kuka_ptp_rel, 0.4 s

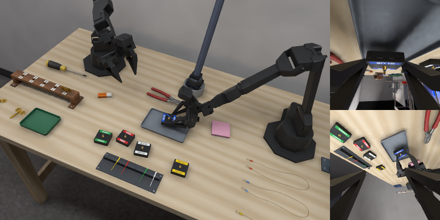R joints 40 -18 121 30 47 -47, 288 -179 210, 16 62 -77, -95 29 3, 66. L joints 67 17 121 146 6 -151, 245 8 41, 24 -70 -67, 95 31 1, 55. Camera 932 249 849, -64 -26 -72, -46 88 9

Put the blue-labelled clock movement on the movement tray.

L: PTP_REL {A1 0.01, A2 1.19, A3 0.51, A4 22.75, A5 1.14, A6 -21.37}
L: GRIP(44.9)
